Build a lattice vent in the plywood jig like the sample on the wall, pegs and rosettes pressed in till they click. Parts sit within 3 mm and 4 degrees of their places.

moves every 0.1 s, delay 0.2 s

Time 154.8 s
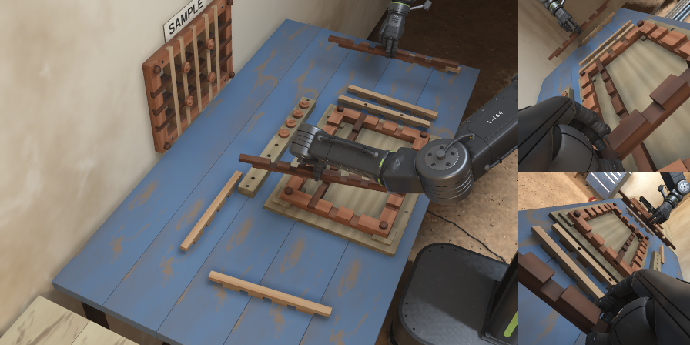C544 R610743631500600500461500408013t512525604i520551606m505552605r492535548l482534543e682663645 L544743500500600500469500405014t514475605i520448605m506449606r491464547l482465542e593680436

Lt500487496 B491501500
hold
hold
hold
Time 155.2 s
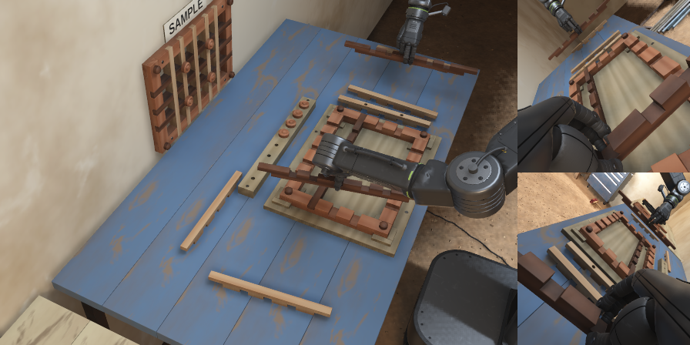C544 R617743625499600500461500408013t512525604i520551606m505552605r492535548l482534543e686664642 L551743495500600500469500405014t513475605i520448605m506449606r491464547l482465542e598680433

hold
hold
hold
Rt503513496i499493498m499493497r499501499l500501500
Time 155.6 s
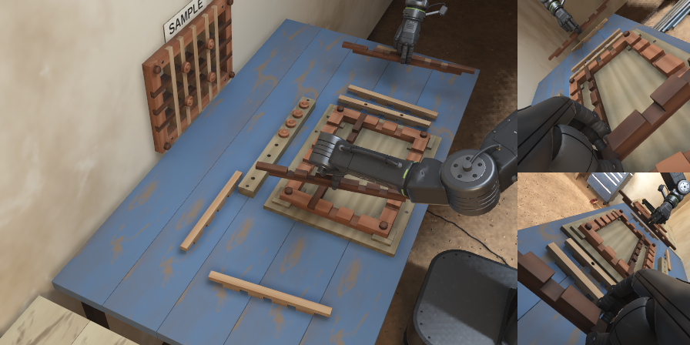C544 R616744626500600500461500408013t512525604i520551606m505552605r492535548l482534543e687663642 L550744496500600500469500405014t513475604i520448605m506449606r491464547l482465542e598679433

hold
hold
hold
hold
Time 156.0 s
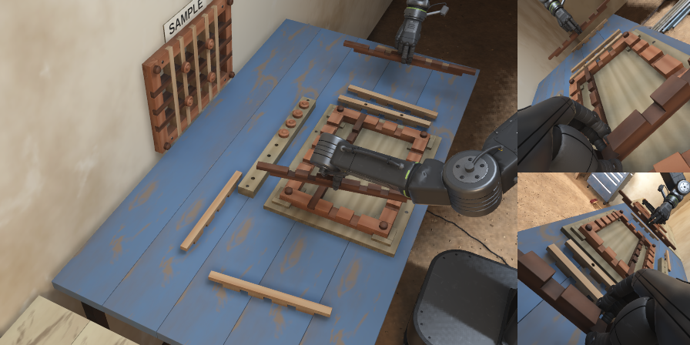C544 R616744626500600500461500408013t513525604i520551606m505551605r491536547l482535543e687663642 L550744496500600500469500405014t513475604i520448605m506449606r491464547l482465542e598680433

L504498502501496500500
L508499506502491500500
L513499512503484500500
Rt500513496m500494497 L518499515503478500500
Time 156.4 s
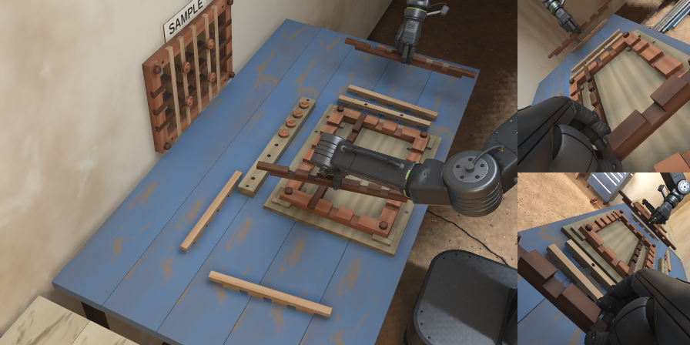C544 R616744626500600500461500408013t514525604i520551606m505551605r491536547l482535543e687663642 L550744496500600500470500405014t513475604i520448605m506449606r491464547l482465542e598679432

L522499519504473500500
L524499520505470501500
L525499521505469501500
L525499522505469501500
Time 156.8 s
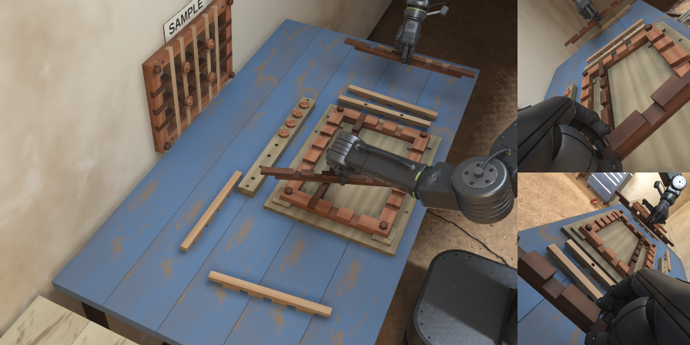C544 R616744626500600500461500408013t513525604i520551606m505551605r491536547l482535543e687663642 L556744501499600503497503400014t513475604i520448605m506449606r491464547l482465542e603678425

L526498523506469502500
L527499523506469502500
L527498524506469503500
L526498524506469503500
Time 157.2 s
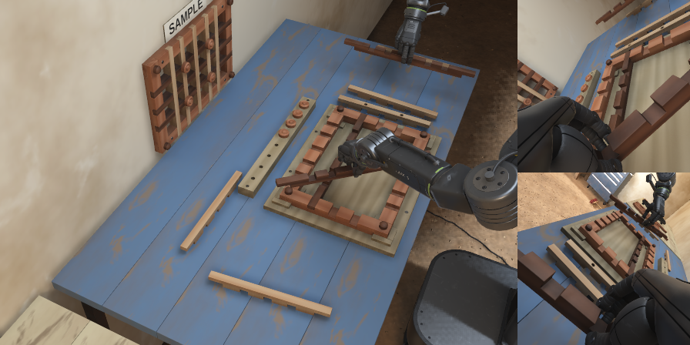C544 R616744626500600500461500408013t513525604i520551606m505551605r491536547l482535543e687663642 L564744509495600507532508406014t513475604i520448605m506449606r491464547l482465542e606677422

L524498523505468504500
L523499523504468505500
L523501522503468505500
L522506521503469505500
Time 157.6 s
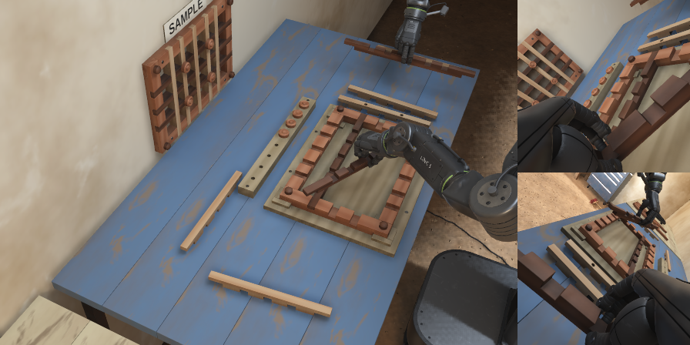C544 R616744626500600500461500408013t513525604i520551606m505551605r491536547l482535543e687663642 L572744517489599510563515424014t513475604i520448605m506449606r491464547l482465542e612690424

L519516517502474504500
L514526512501481503500e522537528
L509529507500489502500e515524519
L505525502
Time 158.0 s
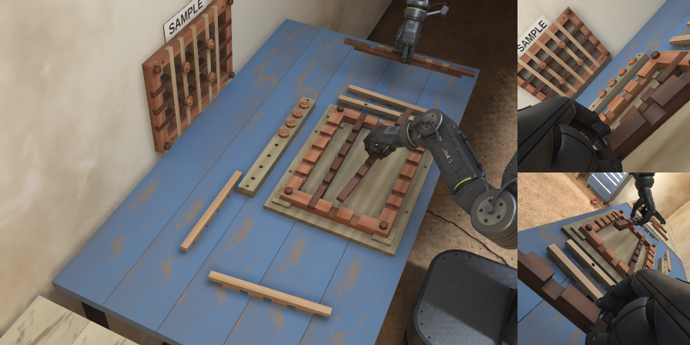C544 R616744626500600500461500408013t513525604i520551606m505551605r491536547l482535543e686663642 L578745523481598509582521446014t513475604i520448605m506449606r491464547l482465542e619703432

L502515500
L501507499
hold
hold
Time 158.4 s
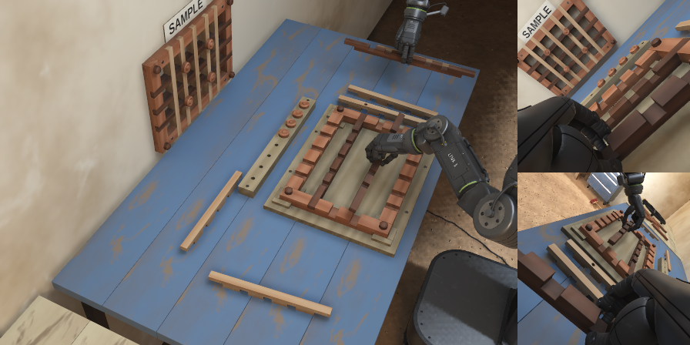C544 R616744626500600500461500408013t513525604i520551606m505551605r491536547l482535543e686664642 L580754525479597508586522455014t513475604i520448605m506449606r491464547l482465542e623709436

hold
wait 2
L500499498
hold
L500499498
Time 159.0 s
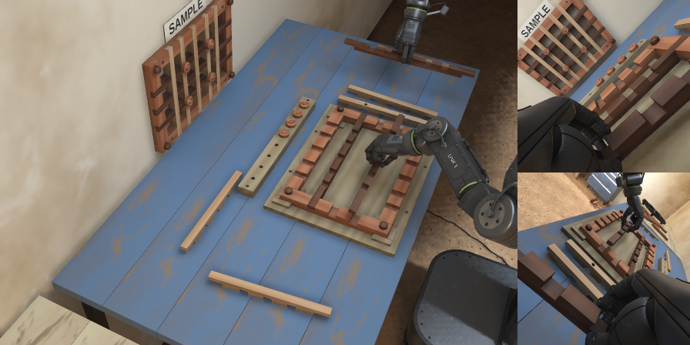C544 R616744626500600500461500408013t513525604i520551606m505551605r491536547l482535543e686663642 L580755525479597507586522454014t513475604i520448605m506449606r491464547l482465542e623709436

hold
hold
L501500499501499500500
L501503499502499499500
L501505498503499499500
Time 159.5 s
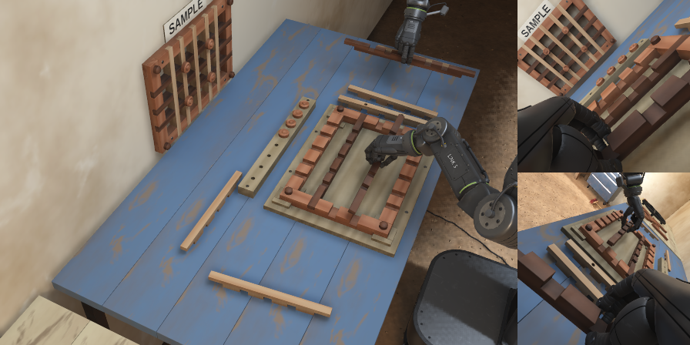C544 R616744626500600500461500408013t513525604i520551606m505551605r491536547l482535543e686663642 L580755525479597507586522455014t513475604i520448605m506449606r491464547l482465542e623709436

L500506498504500498500
L500506498504500498500i500505499m499507497
L499505496
L499504495
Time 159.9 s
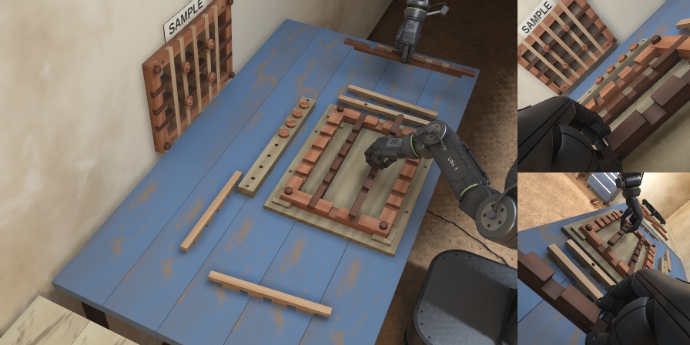C544 R616744626500600500461500408013t513525604i520551606m505551605r491536547l482535543e686664642 L580757525481598511587522456014t513475604i520448605m506449606r491464547l482465542e624709435

L500504496
L500505498499500501500
L501506498
Rt500513496i499492497m500495498 L501506498
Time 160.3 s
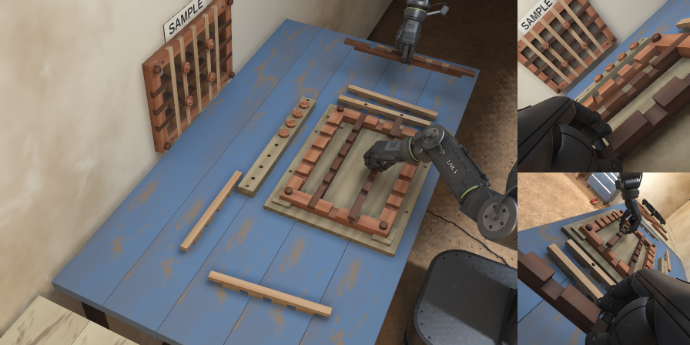C544 R616744626500600500461500408013t513525604i520551606m505551605r491536547l482535543e687664642 L580758524482598512587522456014t513475604i521448606m505449606r491464547l482465542e624709434

L503505498499499501500
L505503497
L506502497
L507501496499500500500
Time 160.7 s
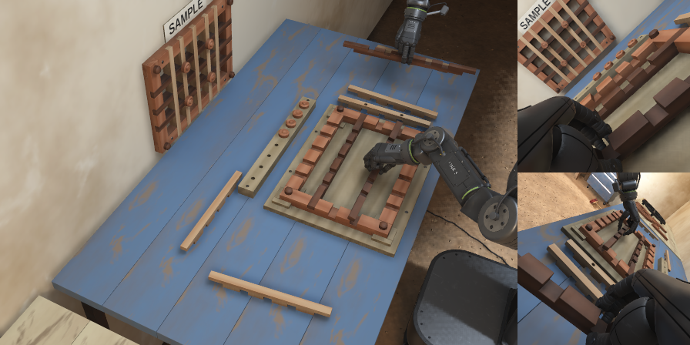C544 R616744626500600500461500408013t512525604i521550606m505552605r491536547l482535543e687663642 L580760524480597511587522456014t513475604i521448606m505449606r491464547l482465542e625710435

L505502497497500497500
L502503499494500491500
L500504501492501487500
Rt503513497m499493498 L498504501492501486500
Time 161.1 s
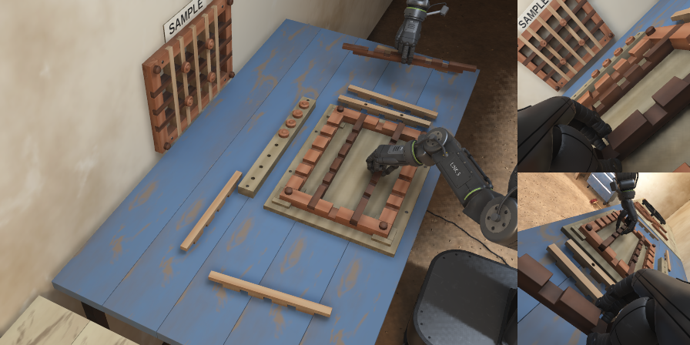C544 R616744626500600500461500408013t511525604i521550606m505552605r491536547l482535543e686664642 L582761523483598508588518456013t513474604i521448606m505448606r491464547l482465542e625710436

L499504501493501487500
L499503500
hold
L500500500499500499500
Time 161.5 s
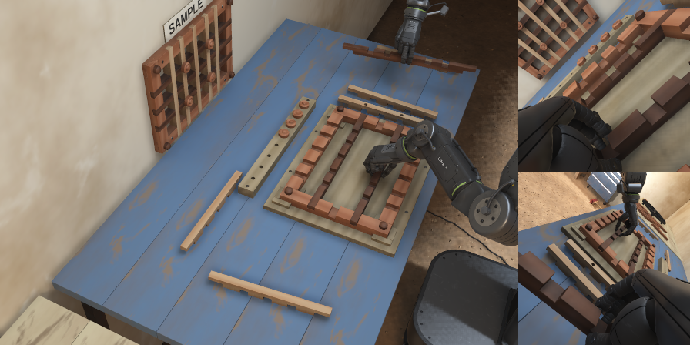C544 R616744626500600500461500408013t512524605i521550606m504551606r491536547l482535543e686663642 L582763523498600499589501454014t513474604i521448606m505448606r491464547l482465542e621710439

hold
hold
hold
R496499490501504500500 L501500499t500494498i499503499m500503499
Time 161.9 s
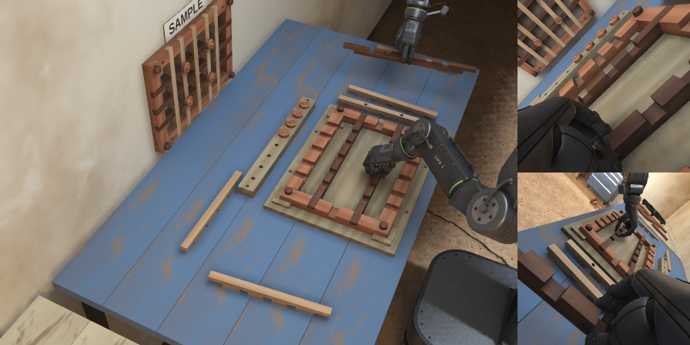C544 R616744626500600500461500408013t512524605i521550606m504551606r491536547l482535543e686663642 L582763523499600498589500454014t513474604i521448606m505449606r491464547l482465542e620710440

R491498479503510499500 Lt500499500i500499500m500500501
R482498462505518498500 L501499499t500501500m500499500
R475498450506524496500e475482495 L501495499t500501500i500498500m500498500e496497500
R470498439507529495500 L501486499t500502500i500498500m500498499e493494498
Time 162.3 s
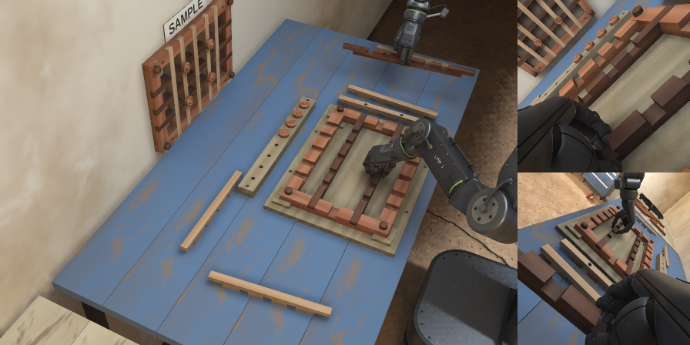C544 R614744623501600502455502411013t512524605i521550606m504551606r491536547l482535543e686663642 L582763523499600498589500454016t513476604i521447606m505448606r491464547l482465542e620710440

R468498435507531495500e446471482 L499476499t500503500i500497500m500497500
R468497433506532496500e447480478 L491467500501504500500t500506500i500492500m500493500r500501503l500501503
R468497433504532497500e452498475 L481463502501509499500t500505500i499494500
R467498433502533499500e455511472 L463470505501517499500t500503500r500501506l501502505
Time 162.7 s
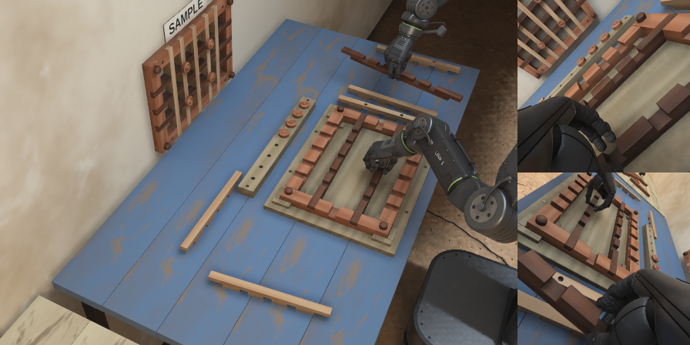C544 R604744604509599509429513430013t512524605i521550606m504551606r491536547l482535543e674655639 L582758523499600498589500454021t513478605i521445606m505445606r491464547l481465542e619708439

R466498432500534501500 L446480508500524499500m500498499r500501504l501501502
R466499432499535504500 L434491510500529500500r500500503
R466499433499534507500 L428495511501531500500r500500502l500500501
R467498435499534511500e466537458 L428497511502531500500
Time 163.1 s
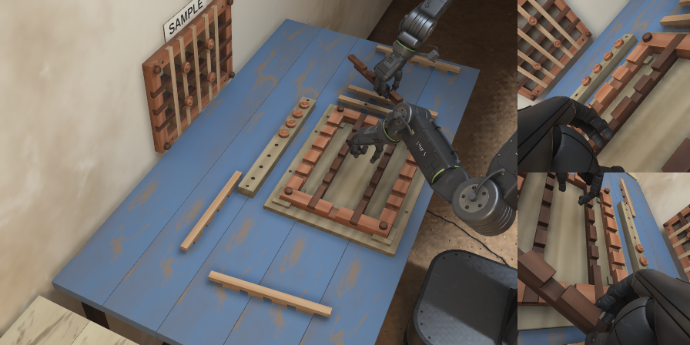C544 R592744578515599506407516466013t512524605i521550606m504551606r491536547l481535543e655659627 L566750526500600498575499433030t513482605i520439606m505439605r491466553l482467547e607699440

R469498436499533514500e467537452 L431496510502529500500r500500502
R471498437500532516500e469536446 L439496509502526501500l500500501
R473499438501531517500e469533437 L448496508501522501500l500500501
R473501440503531517500 L461497506501517501500r500501501l501500501
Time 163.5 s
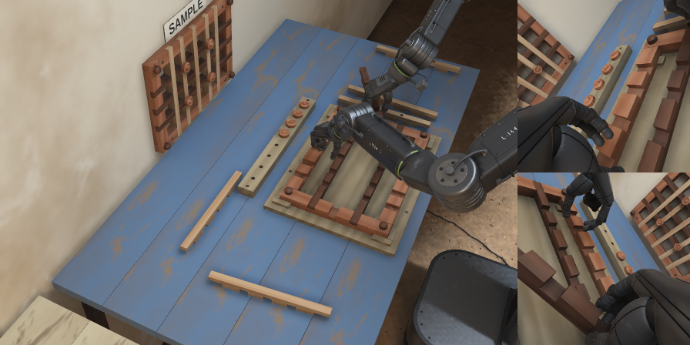C544 R582744559506600502400506499013t513524605i521550606m504551606r491536547l481535543e647668617 L545749529501600499551498414031t513482605i520439606m505439605r491466554l482467548e598693447

R474504441504530517500e481539419 L474498505501512501500l501500501
R478513449504526514500e493545420 L486499503
R484523460504520511500e505547427 L495499502500503501500l500500501
R492528477503513507500e512540446 L500499501
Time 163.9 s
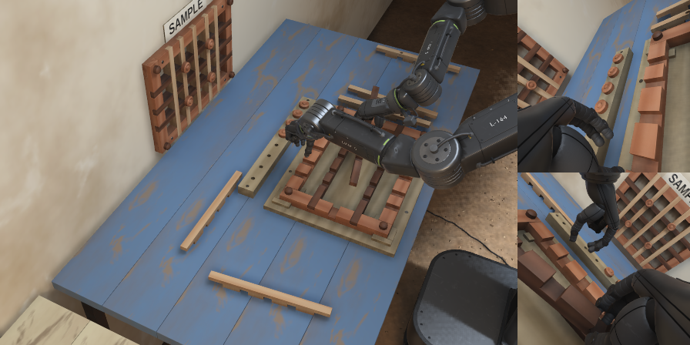C544 R570745536486599507408485536013t513524605i521550605m504551606r491536547l481535543e636683587 L531749531501600500532500405031t513482605i520439606m505439605r491466556l482467549e591690461

R498526490e514530466
R502518499e510519483
R503510503501501501500
hold
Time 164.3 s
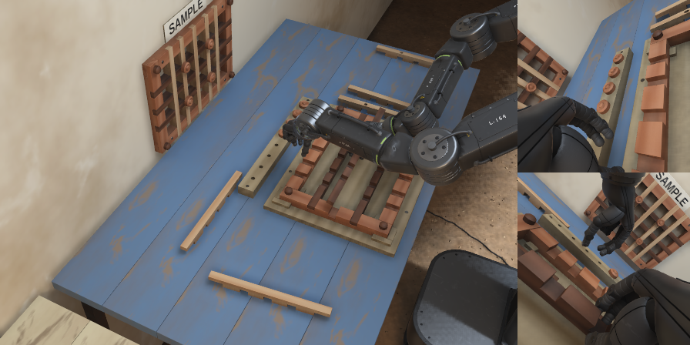C544 R567753530482598511413479545013t513524605i521550605m504551606r491536547l481535543e639692574 L530749531500600500531500405031t513482605i520439606m505439605r491467556l482467550e591690462

hold
hold
hold
hold
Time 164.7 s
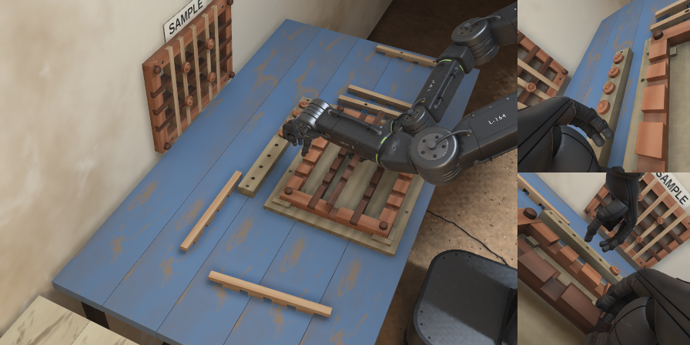C544 R567755530481598511414478545013t513524605i521550605m504551606r491536547l482535543e641695573 L530749531500600500531500405031t513482605i520439606m505439605r491467556l482467550e591690462

hold
L503498501
L503498502
R502498501
L502499501
hold
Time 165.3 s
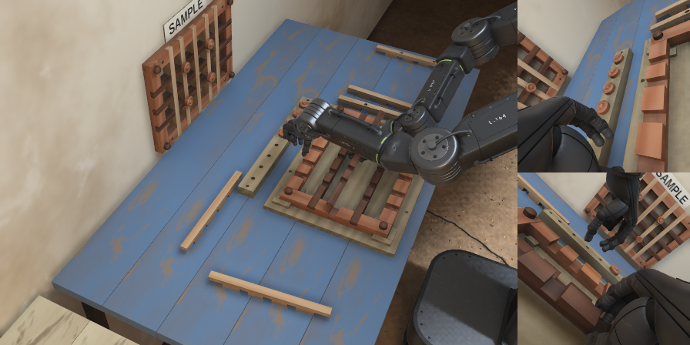C544 R567755531481598512414478545013t513524605i521550605m504551606r491536547l481535543e641695573 L531749532500600500531500405031t513482605i520439606m505439605r491467556l482467550e591690461

R501499501
hold
R501500501
R501502501498500500500
R501505501
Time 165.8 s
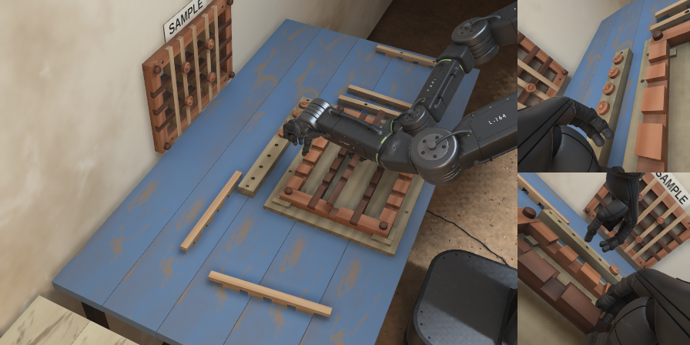C544 R567755531481598512414478545013t513524605i521550605m504551606r491536547l481535543e641695573 L531749532500600500531500405031t513482605i520439606m505439605r491467556l482467550e591690462

R501506502497499500500t501514496i498494499m501495497
R502506502497499500500e505507501
R502505503e506508503
R503503504498500500500e506508502
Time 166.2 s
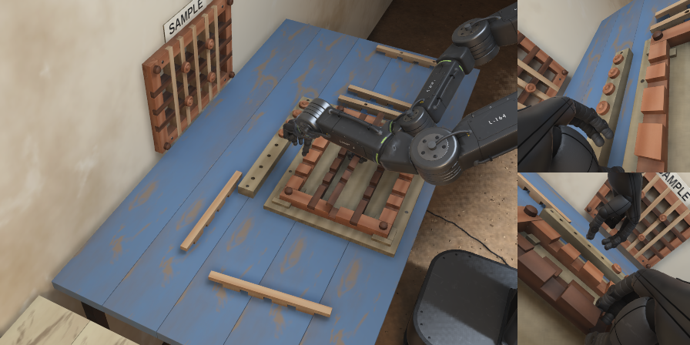C544 R567756531481598509413479546013t513524605i520550606m505551605r491536547l481535543e641696573 L531749532500600500531500405031t513482605i520439606m505439605r491467556l482467550e591690462

R503503503e505506500
R502504502500500500500e504505497
R502506501e503505494
R501506500501500500500e502504493
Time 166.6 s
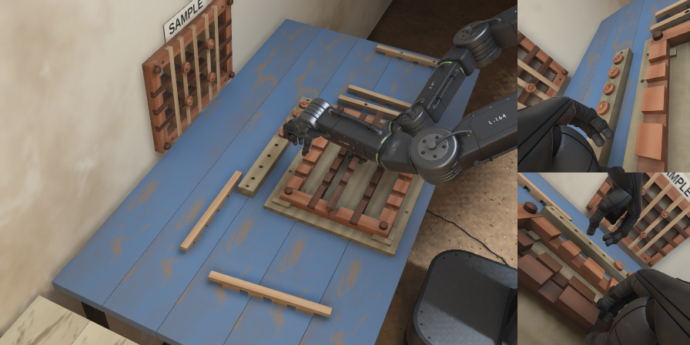C544 R568758532482598507413481546013t512525605i520551606m506551605r491536547l481535543e644699574 L531749532500600500531500405031t513482605i520439606m505439605r491467556l482467550e591690462

R503506499501500499500e503504493
R501499501500500500500e500500499
Re499499501
Ri499492496m499493497
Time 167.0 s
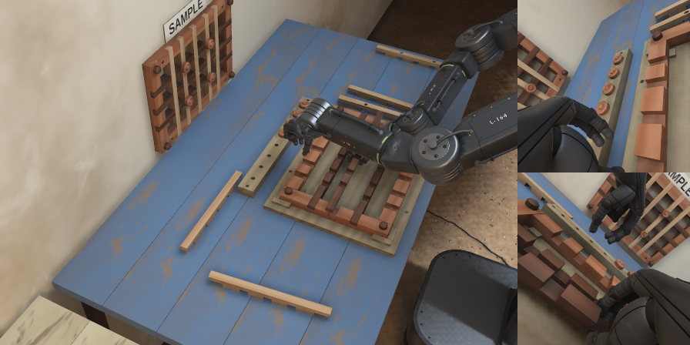C544 R568759532482598508413480546013t512526604i520551607m506552605r491536547l481535543e644699573 L531748532500600500531500405031t513482605i520439606m505439605r491467556l482467550e591690462

hold
hold
hold
R501496500
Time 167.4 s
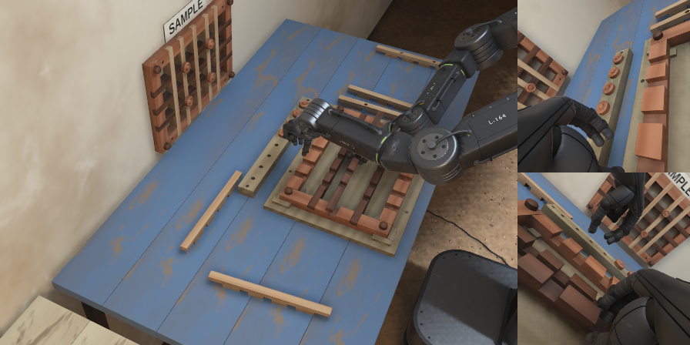C544 R568759532482598508413480546013t512525605i520551605m505551605r491536547l481535543e644699574 L531749532500600500531500405031t513482605i520439606m505439605r491467556l482467550e591690462

R501493500
R501491500501500500500
R502491500502500499500
R501491498503500498500
